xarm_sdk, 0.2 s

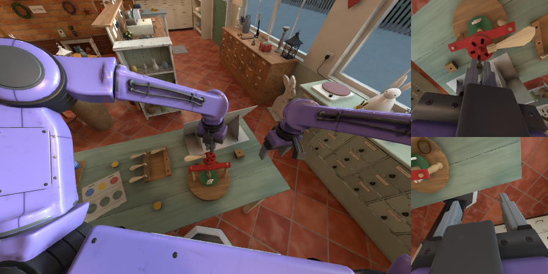R 441 -211 1068, 0 0 -100, 32 -95 0, 70. L 432 28 1081, 0 0 -100, 26 97 0, 11. Base. Camera 125 9 1530, 62 8 -78, 13 -99 0
right.set_servo_cartesian([440.7, -210.8, 1068.3, -180.0, -0.1, 18.5])
right.set_gripper_position(635)
left.set_servo_cartesian([431.9, 27.9, 1081.4, 179.8, -0.1, 165.1])
left.set_gripper_position(98)
base.move(0.0, 0.0, 0.0)

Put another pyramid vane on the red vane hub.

right.set_servo_cartesian([440.5, -209.8, 1068.7, -180.1, 0.0, 18.5])
left.set_servo_cartesian([432.1, 27.1, 1072.3, 179.9, 0.0, 165.1])
left.set_gripper_position(0)
